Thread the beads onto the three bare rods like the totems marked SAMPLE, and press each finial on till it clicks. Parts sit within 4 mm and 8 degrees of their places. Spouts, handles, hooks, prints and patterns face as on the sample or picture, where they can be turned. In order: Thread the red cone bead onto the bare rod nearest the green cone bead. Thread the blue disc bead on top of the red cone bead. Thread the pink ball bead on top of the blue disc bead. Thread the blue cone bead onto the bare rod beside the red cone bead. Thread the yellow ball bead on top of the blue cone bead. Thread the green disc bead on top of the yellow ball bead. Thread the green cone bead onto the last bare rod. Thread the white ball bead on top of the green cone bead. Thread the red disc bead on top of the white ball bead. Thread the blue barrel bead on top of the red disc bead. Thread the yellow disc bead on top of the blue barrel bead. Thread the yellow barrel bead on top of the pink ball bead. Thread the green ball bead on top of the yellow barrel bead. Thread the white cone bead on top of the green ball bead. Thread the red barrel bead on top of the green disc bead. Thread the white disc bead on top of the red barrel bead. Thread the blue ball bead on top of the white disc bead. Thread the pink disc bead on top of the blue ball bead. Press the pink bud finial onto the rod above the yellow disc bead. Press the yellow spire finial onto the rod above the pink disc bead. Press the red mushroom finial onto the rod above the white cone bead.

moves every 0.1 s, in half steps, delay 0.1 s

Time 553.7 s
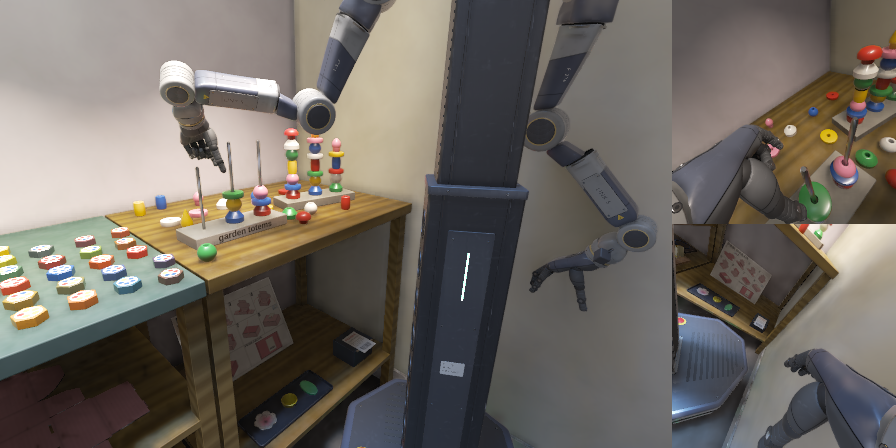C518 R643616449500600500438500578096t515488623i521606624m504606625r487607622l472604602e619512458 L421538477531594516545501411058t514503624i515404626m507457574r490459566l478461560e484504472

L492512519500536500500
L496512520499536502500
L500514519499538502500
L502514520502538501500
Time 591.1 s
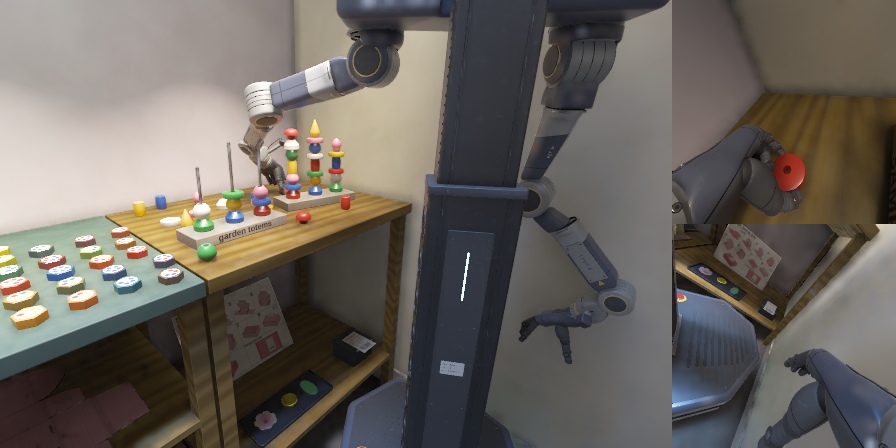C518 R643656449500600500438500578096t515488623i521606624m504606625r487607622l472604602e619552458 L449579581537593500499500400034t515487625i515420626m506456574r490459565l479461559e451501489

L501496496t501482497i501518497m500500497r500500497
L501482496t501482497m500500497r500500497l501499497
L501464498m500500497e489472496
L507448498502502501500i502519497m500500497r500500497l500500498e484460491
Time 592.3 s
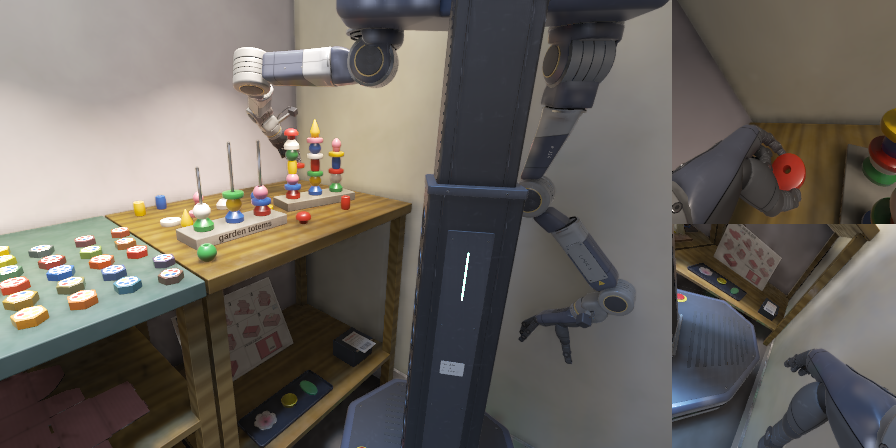C518 R643656449500600500438500578096t515488623i521606624m504606625r487607622l472604602e619552458 L462552578536593494482500402032t515485624i515421625m506456563r490458556l478459551e446481483

L505494497501502498500
L502498499
hold
hold
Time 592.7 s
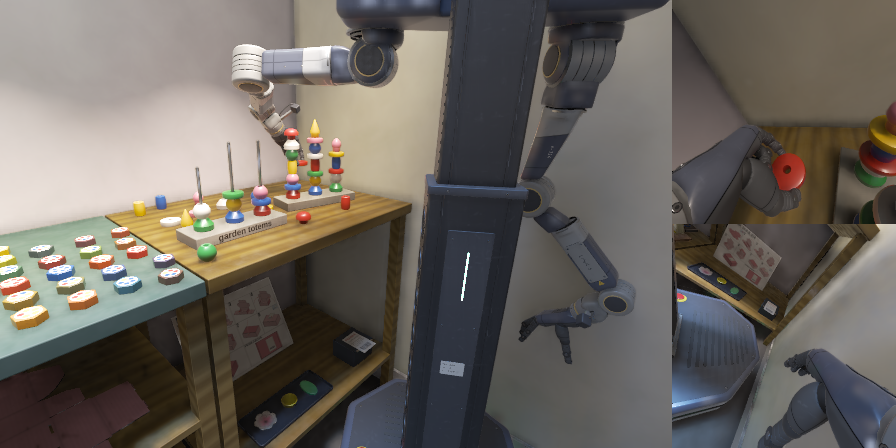C518 R643656449500600500438500578096t515488623i521606624m504606625r487607622l472604602e619552458 L464551577537593493480500402032t515485624i515421625m506455563r490458556l478459551e446481482

B496503502
B488508506
B479514510
B471519513
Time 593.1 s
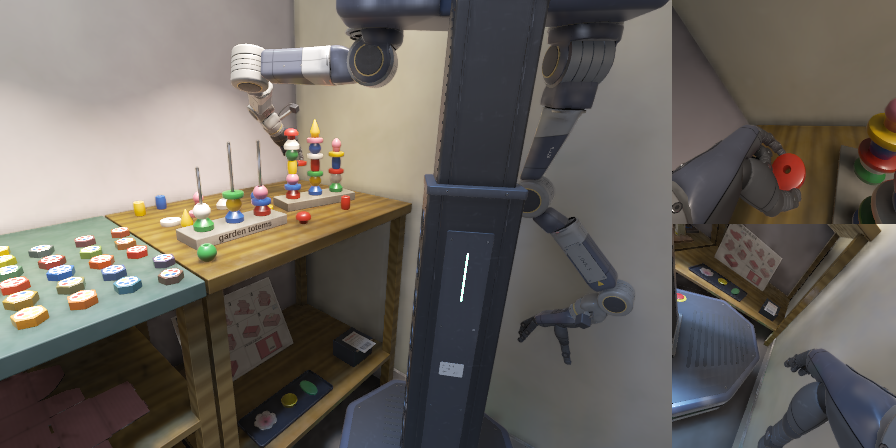C518 R641657448500600500437500578096t515488623i521606624m504606625r487607622l472604602e617552456 L462551575536593493481500402032t515485624i515421625m506455563r490458556l478459551e443481479

B463524516
B457528520
B452531522
B448533524
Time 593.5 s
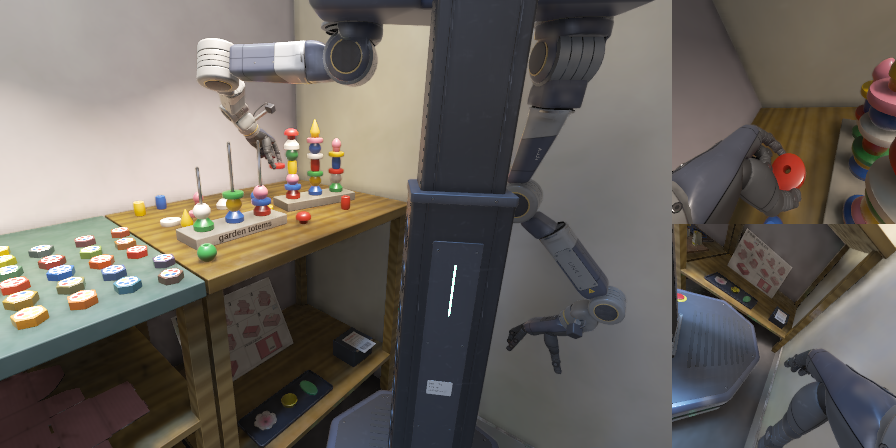C518 R627656438500600500433500574096t515488623i521606624m504606625r487607622l472604602e603552445 L442551555537593495486500401032t515485624i515421625m506455563r490458556l478459551e429480459

B445535525
B444536526
B444536526
B445535526
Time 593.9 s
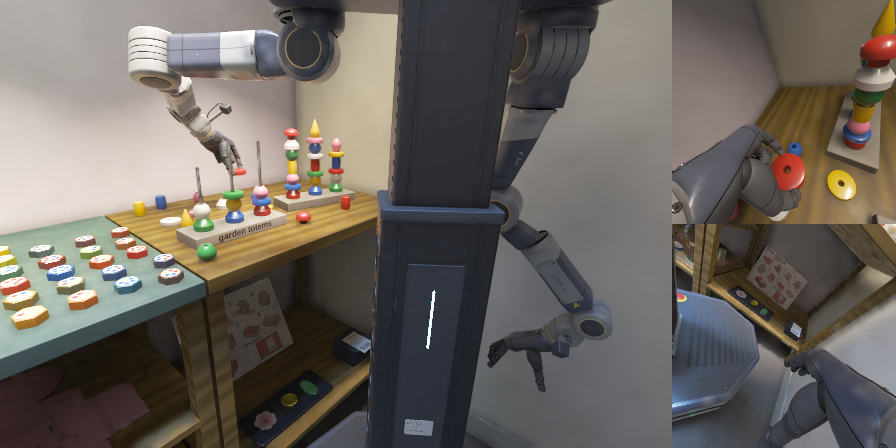C518 R608656421500600500428500569096t515488623i521606624m504606625r487607622l472604602e583552427 L414551525537593498493500400032t515485624i515421625m506455563r490458556l478459551e409481428

B447533524
B451531522
B457528520
B463524518
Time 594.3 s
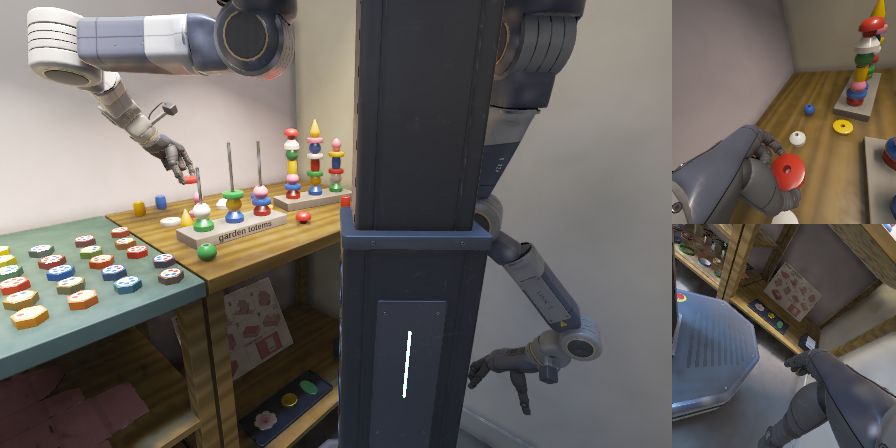C518 R590656404500600500423500564096t515488623i521606624m504606625r487607622l472604602e565552408 L389551493537593501501501400032t515485624i515421625m506455563r490458556l478459551e391481397

B470519514
B478515510
B487509506
B496504503
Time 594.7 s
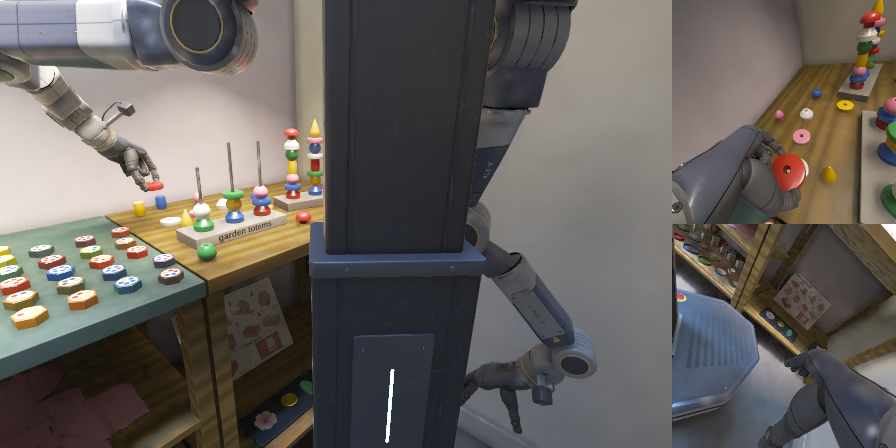C518 R581656393500600500420500560096t515488623i521606624m504606625r487607622l472604602e555552396 L376550472537593503505501400032t515485624i515421625m506455563r490458556l478459551e382480377

B506506501
B514514500
B518518499
B514515500
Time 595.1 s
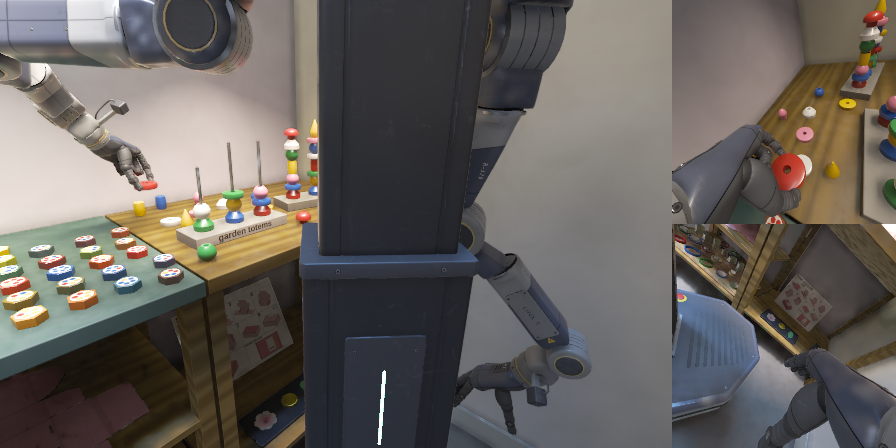C518 R578656395499600500420499560096t515488623i521606624m504606625r487607622l472604602e552552398 L373550473537593503506501400032t515485624i515421625m506455563r490458556l478459551e378481377

hold
hold
hold
hold
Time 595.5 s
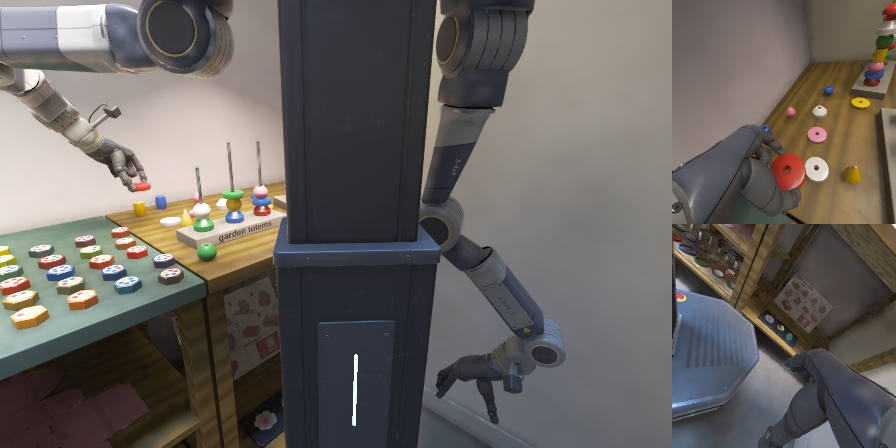C518 R572656399501600500420500560096t515488623i521606624m504606625r487607622l472604602e547552401 L366552478538593502506500400032t515485624i515421625m506455563r490458556l478459551e374480380

hold
hold
hold
hold
